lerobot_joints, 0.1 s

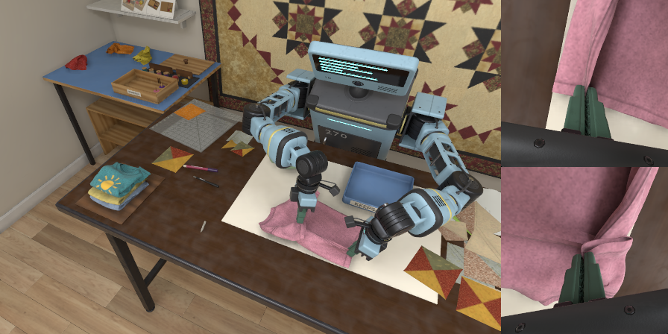R joints 132 11 -91 75 -91 88 -54, 603 -24 59, 20 0 -98, 87 47 18, 2. L joints 118 29 -73 67 -82 91 -49, 636 157 43, -1 -35 -94, -100 -3 2, 3. Torso joints 348. Base. Camera 1265 152 900, -65 -35 -68, -46 89 -1
{"right_j1.pos": 131.7, "right_j2.pos": 11.1, "right_j3.pos": -91.3, "right_j4.pos": 75.1, "right_j5.pos": -90.5, "right_j6.pos": 88.2, "right_j7.pos": -54.0, "right_grip.pos": 2, "left_j1.pos": 118.3, "left_j2.pos": 28.6, "left_j3.pos": -73.4, "left_j4.pos": 66.8, "left_j5.pos": -82.1, "left_j6.pos": 90.8, "left_j7.pos": -49.0, "left_grip.pos": 2, "t1.pos": 348.4, "forward.pos": 0.0, "left.pos": 0.0, "turn_left.pos": 0.0}

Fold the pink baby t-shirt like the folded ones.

{"right_j1.pos": 131.1, "right_j2.pos": 11.1, "right_j3.pos": -91.5, "right_j4.pos": 75.3, "right_j5.pos": -90.3, "right_j6.pos": 88.2, "right_j7.pos": -53.7, "right_grip.pos": 0, "left_j1.pos": 117.9, "left_j2.pos": 29.1, "left_j3.pos": -73.4, "left_j4.pos": 67.9, "left_j5.pos": -82.1, "left_j6.pos": 90.5, "left_j7.pos": -48.6, "left_grip.pos": 0, "t1.pos": 348.4, "forward.pos": 0.0, "left.pos": 0.0, "turn_left.pos": 0.0}
